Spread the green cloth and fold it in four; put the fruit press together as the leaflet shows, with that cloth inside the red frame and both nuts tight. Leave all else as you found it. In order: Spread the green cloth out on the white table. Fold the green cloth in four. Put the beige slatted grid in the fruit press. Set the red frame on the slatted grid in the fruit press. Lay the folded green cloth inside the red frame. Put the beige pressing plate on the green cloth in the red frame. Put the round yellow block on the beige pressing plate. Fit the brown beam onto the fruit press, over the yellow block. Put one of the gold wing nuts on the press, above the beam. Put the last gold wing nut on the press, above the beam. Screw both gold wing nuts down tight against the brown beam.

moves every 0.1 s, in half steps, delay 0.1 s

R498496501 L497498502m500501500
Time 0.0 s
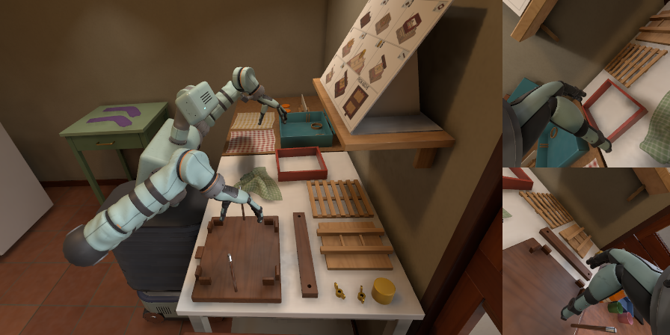C533 R484621379500600500600500496080t513490603i518589604m503590605e400608351 L514608497500600500400500504081t513510603i518411604m503410605e482585569

L501510504t500494501i500506501m500506500
L506532508t500489501i500511501m500512500
L512556511t500488501i500513501m500512500
R498496504 L516574513t500488500i500511500m500512500
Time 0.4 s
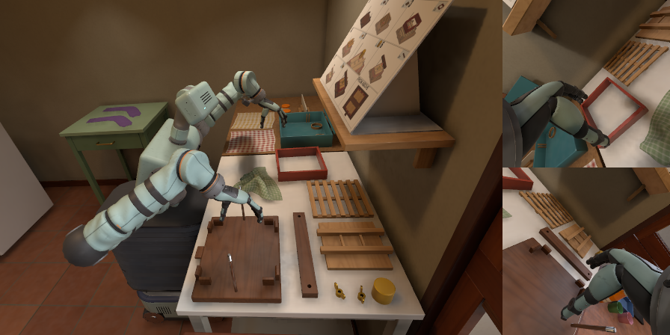C533 R484621379500600500600500496080t513490603i518589604m503590605e400608351 L515613498500600500400500504071t513502605i518420606m504419605e483587570

L519584516500498500500t500489500i500511500m500512500
L517588517t500488500i500510500m500512500
L516588516t500494500i500502500m500502500e515564519
L517584515t501481497i500511498m500505499e515564514
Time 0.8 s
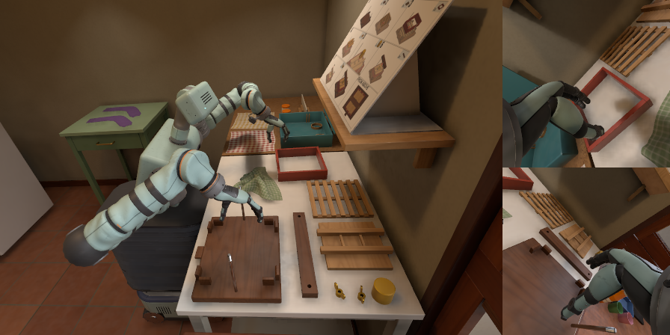C533 R484621379500600500600500496080t513490603i518589604m503590605e400608351 L520633501500600500400500503044t513489605i518433606m504433605e486598575

L512572511t500498500i500504500m500504500e511556512
L505554507t500495499i500505499
L498530504t499505501i500498501
L497510502i500499500
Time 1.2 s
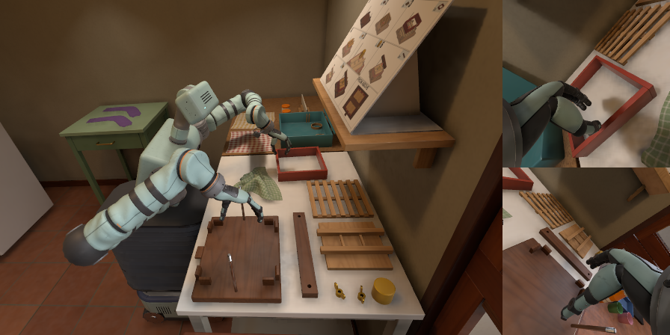C533 R484621379500600500600500496080t513490603i518589604m503590605e400608351 L522648503500600500400500503031t513481604i518439605m504437605e488609577

L498500501
Lt500501500
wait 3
L497494502
L497492502
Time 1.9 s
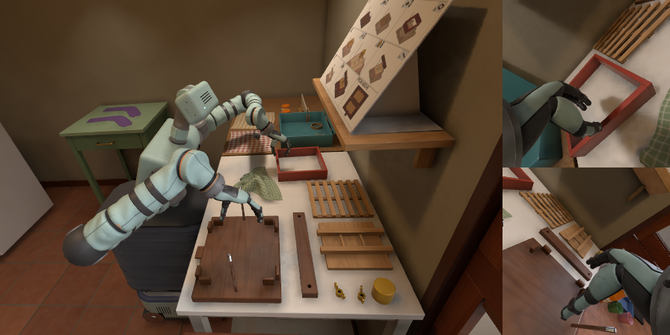C533 R484621379500600500600500496080t513490603i518589604m503590605e400608351 L522648503500600500400500503035t512484604i518437605m504437605e488610578

hold
hold
hold
L498520501
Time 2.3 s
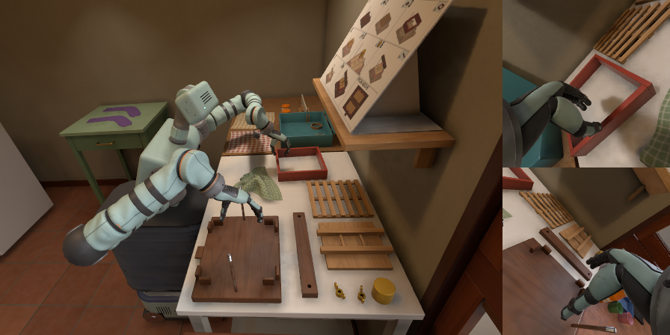C533 R484621379500600500600500496080t513490603i518589604m503590605e400608351 L522648503500600500400500503035t512484604i518437605m504437605e488610578

L498544501
L498550501
L500548500
L506536501
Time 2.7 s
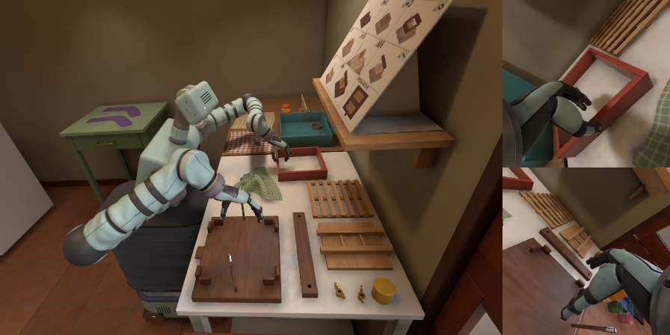C533 R485621379500600500600500496080t513490603i518589604m503590605e400608351 L522657503500600500400500503035t512485604i518437605m504437605e489614578

L513522501
L524510500
L534502501
L540498502
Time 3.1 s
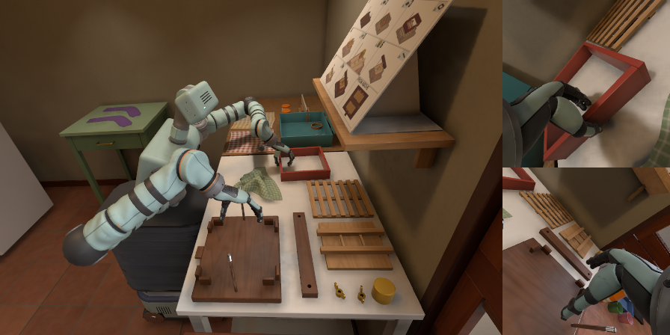C533 R484621379500600500600500496080t513490603i518589604m503590605e400608351 L526662502500600500400500503036t512486605i518437605m504437605e490619577

L539496500t501498500
L536496499t501497500
L533496502
L520496501
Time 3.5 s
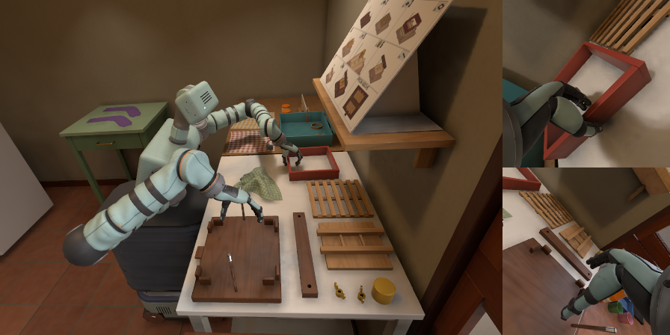C533 R484621379500600500600500496080t513490603i518589604m503590605e400608351 L535662502499600500400499503036t513485605i518437605m504437605e491621576

hold
hold
hold
L494472502t500499500
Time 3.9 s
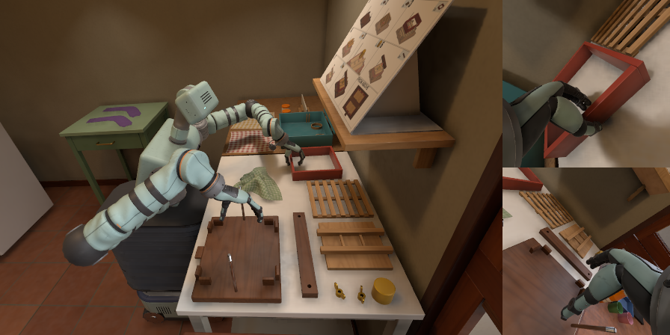C533 R484621379500600500600500496080t513490603i518589604m503590605e400608351 L537662502500600500400500503034t513484605i518437605m504437605e492622575

L489446498499498498500t499500500
L482438481499494498500
L480444460500488500500t500501500
L481452433501480502500t500501500
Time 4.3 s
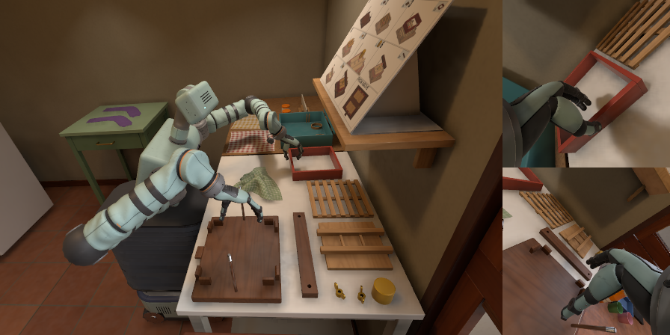C533 R484621379500600500600500496080t513490603i518589604m503590605e400608351 L535652499501600500400501499034t513484605i518437605m504437605e492616573

L479462417500474500500
L481472426500478500500
L484480445500488500500
L491488472499494498500
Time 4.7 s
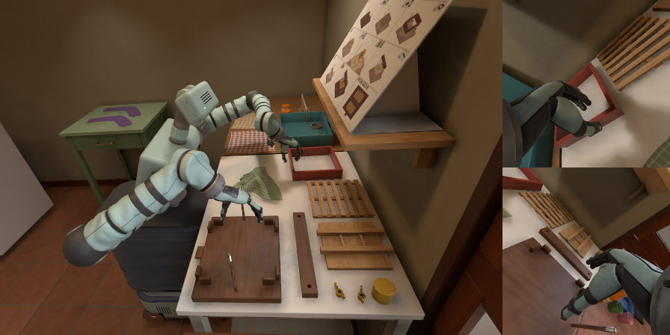C533 R485622378500600500600500496080t513490603i518589604m503590605e400608351 L531645483500600500401500483035t513484605i518437605m504437605e497604555

hold
hold
hold
L497494502
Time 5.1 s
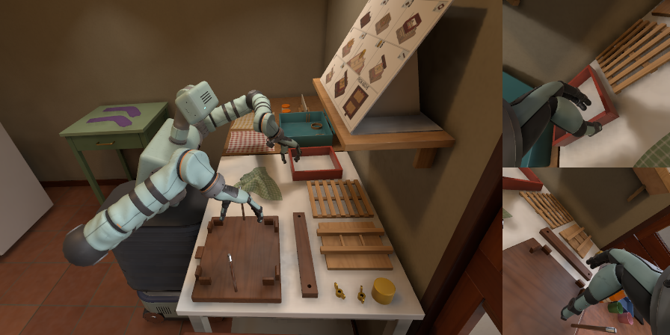C533 R485621379500600500600500496080t513490603i518589604m503590605e400608351 L530644481500600500402500481035t513484605i518437605m504437605e497602551

R496484501e485464510 L496482501e492480498
R492466503499500498500e465420524 L494464502e481446496
R491450504e465398527 L492446503499500498500e473428497
R492440503501500497500e475396524 L492440503e472430495
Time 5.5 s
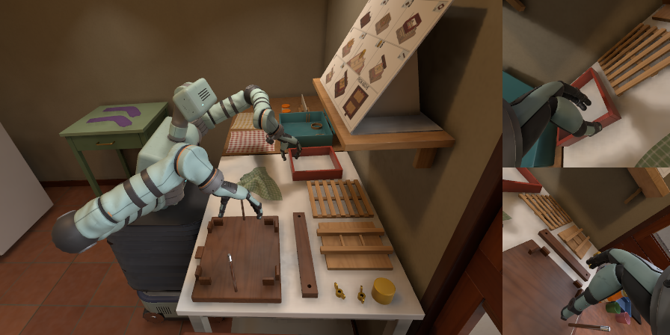C533 R484617379500600500600500496080t513490603i518589604m503590605e395600354 L530639480501600500402501481035t513484605i518437605m504437605e495596551

R497450502e486410515 L497450502e477442494
R500460500e491420508 L501460502e481450494
R503462501e495424506 L503462501e481454494
R501460502e499428506 L499462503e484456494
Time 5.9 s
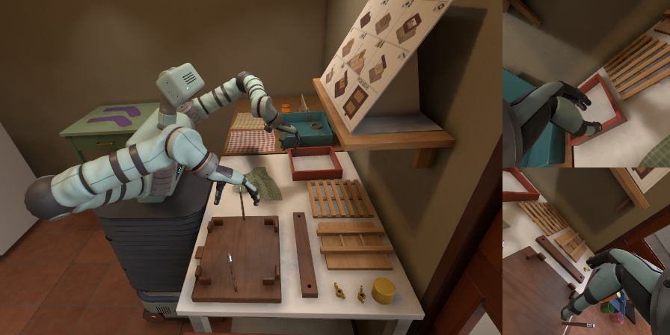C533 R484605379501600500600499496080t513490603i518589604m503590605e390575359 L530627480501600500402501481035t513484605i518437605m504437605e488578549

R499464503e499434503 L498466504e484460494
R499466503500500500500e502434503 L499468503e485462493
R501472502e505432504 L501474502500500500500e487466492
R503486501e508446504 L501490502e494482492
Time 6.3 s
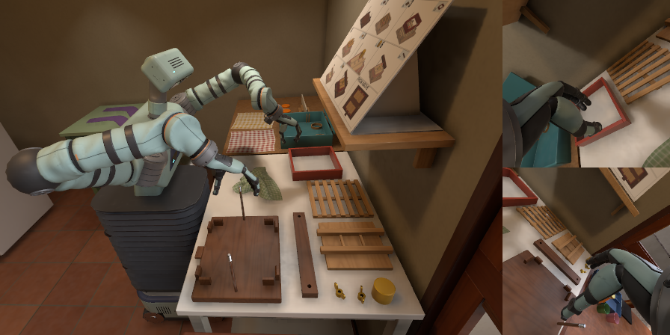C533 R484598379500600500600500496080t513490603i518589604m503590605e389563360 L530620481501600500402501481035t513484605i518437605m504437605e485570549

R501498502498500501500e509474503 L501502502e499498496
Re508496502
R501496502500500500500
L498492501500500500500
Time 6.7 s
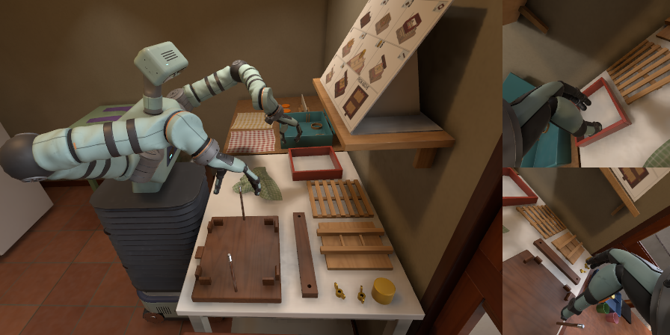C533 R485598379499600500600501496080t513490603i518589604m503590605e390556361 L530621480500600500402500481035t513484605i518437605m504437605e484568548

hold
B496500500
B485501499
B472503497
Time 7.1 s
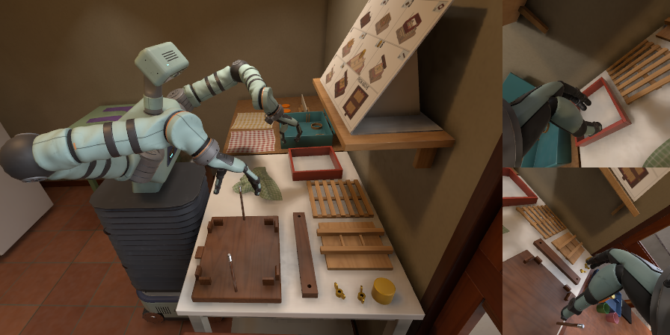C533 R484599379499600500600501496080t513490603i518589604m503590605e389556361 L530621480500600500402500481035t513484605i518437605m504437605e483568548

L486488505 B460505496
B450506496
R491492504 B443506496
B441506495
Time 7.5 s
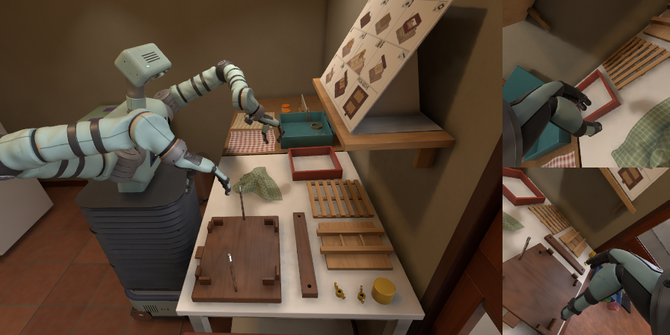C533 R463598381500600500600500495080t513490603i518589604m503590605e370556364 L510620482500600500402500483035t513484605i518437605m504437605e467567550

B443506495
B449505496
B457504497
B468503497
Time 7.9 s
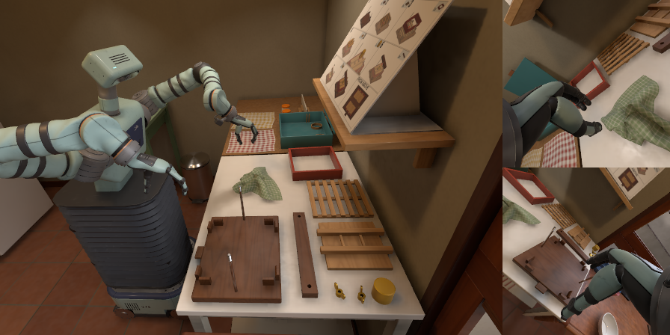C533 R437598383500600500600500494080t513490603i518589604m503590605e345556367 L485620484501600500401501484035t513484605i518437605m504437605e443568551

B481502498
hold
hold
hold
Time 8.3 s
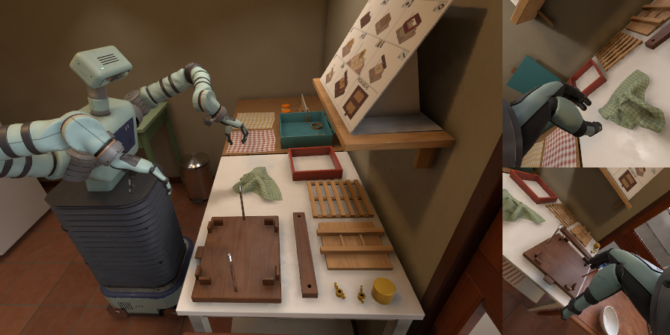C533 R430598384500600500600500493080t513490603i518589604m503590605e335556368 L478620484501600500401501484035t513484605i518437605m504437605e434568552

hold
hold
hold
hold
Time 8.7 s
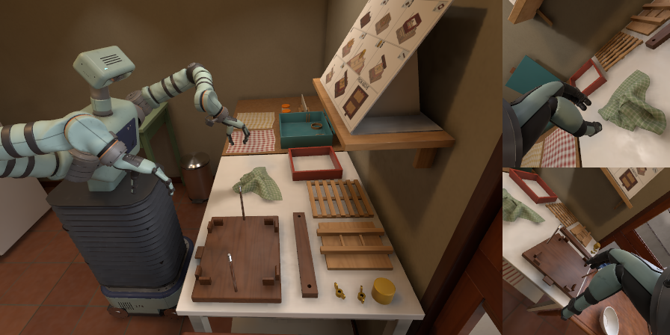C533 R430598384500600500600500493080t513490603i518589604m503590605e335556369 L479620484500600500401500484035t513484605i518437605m504437605e435567553

R501498502
hold
hold
R510502515t500504501i500496501m500496500 L492518491500496500500
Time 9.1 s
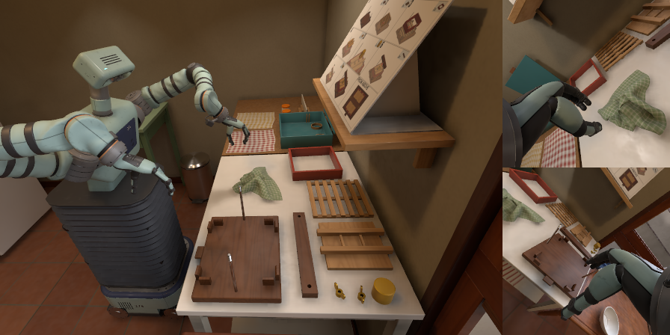C533 R431598384500600500600500493080t513490603i518589604m503590605e335556368 L479621484500600500401500484035t513484605i518437605m504437605e435568552

R528510530500498500500t500510501i500490501m500490500 L487544477500494500500
R550520541500494500500t500511501i500488501m500488500 L488566465500490500500
R566526554500490500500t500513500i500488500m500488500 L487580456500488500500
R571528561500488500500t500511500i500489500m500488500 L485584454497488499500
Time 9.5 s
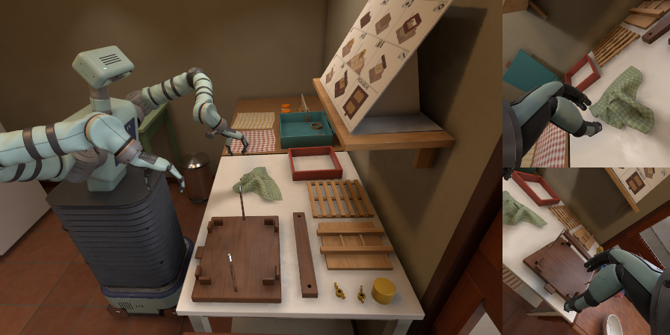C533 R439602391499600500600501497066t513500605i518578606m503579605e344558364 L477632478500600501402500478035t513484605i518437605m504437605e436571546

R574526561501490497500t500511500i500489500m500488500e660660453 L484580460497488499500
R575524563502492496500t500502500i500500499m500498500 L489566476500492500500
R576524572499490498500t501513499i500494499m500497499 L493546493
R574526573499488498500t500501500i500497500m500497500 L494522502
